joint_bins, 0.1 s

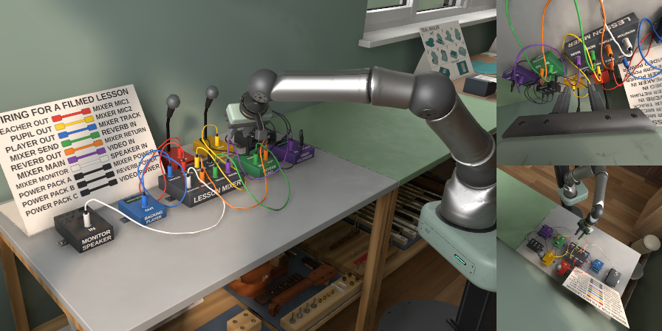R joints -26 49 -67 77 12 56 58, 635 -248 187, 8 -64 -77, 99 11 1, 34. Torso joints 331. Base. Camera 994 938 687, -28 -86 -43, -95 30 3

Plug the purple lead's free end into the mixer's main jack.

121 125 124 128 125 136 131 106 128 128 128 128
